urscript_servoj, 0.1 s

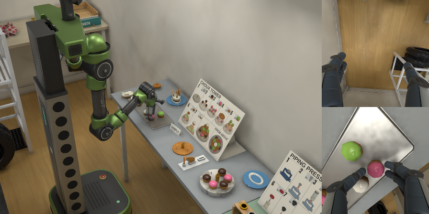R joints -13 -9 125 20 -81 151, 429 -101 34, 0 0 -100, -71 -71 0, 42, tips 0 -30 145, 12 29 146, -12 29 146. L joints 72 31 76 -42 -114 -88, 181 759 57, 0 0 -100, -100 0 0, 126, tips 0 75 145, 12 -74 147, -12 -74 147. Torso joints 575. Base. Camera -483 -1918 1444, 39 73 -55, 88 -48 -1
servoj([-0.2245, -0.1496, 2.1771, 0.3547, -1.4185, 2.6349]) # right
rq_move(170) # right
set_thumb([0.000, -0.030, 0.145]) # right
set_index([0.012, 0.029, 0.146]) # right
set_middle([-0.012, 0.029, 0.146]) # right
servoj([1.2625, 0.5424, 1.3301, -0.7387, -1.9979, -1.5374]) # left
rq_move(0) # left
set_thumb([0.000, 0.075, 0.145]) # left
set_index([0.012, -0.074, 0.147]) # left
set_middle([-0.012, -0.074, 0.147]) # left
set_torso([0.575])
set_base([0.000, 0.000, 0.0000])

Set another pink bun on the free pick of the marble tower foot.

servoj([-0.2260, -0.1545, 2.1751, 0.3541, -1.4095, 2.6334]) # right
